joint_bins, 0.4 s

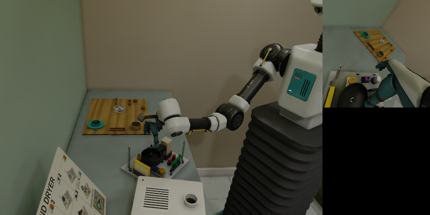R joints 41 -5 63 -42 -107 89, 547 -292 125, 0 1 -100, -13 -99 -1, 96, tips 15 -9 124, 24 102 125, 6 103 125, -10 40 62, -22 39 57. Torso joints 433. Base. Camera 1012 452 761, -49 -73 -48, -85 52 8

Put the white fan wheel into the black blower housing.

101 165 167 156 123 112 255 128 128 128 128 128 128 128 128 128 128 128 130 128 128 130 128 128 128 128
